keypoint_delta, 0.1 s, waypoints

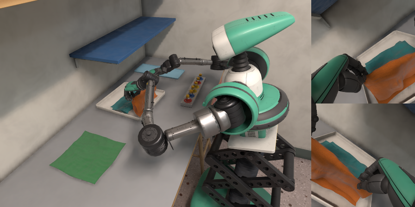R -58 670 1183, -22 98 -1, -89 -19 41, 0, tips 15 39 126, 22 54 127, 4 53 128, -12 47 121, -28 49 109. L -149 641 1017, -13 97 20, 82 21 -52, 0, tips 15 -53 119, 23 -59 126, 4 -57 125, -12 -51 122, -28 -54 109. Base. Camera 760, -3 56 83, 100 5 0

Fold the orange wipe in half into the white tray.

R492512505504501496496499500t502525491i498485494m501490495r500500500l500500500 L489505505502500500502500500t507467474i496530484m500515493r500499500l500499500 B500500500
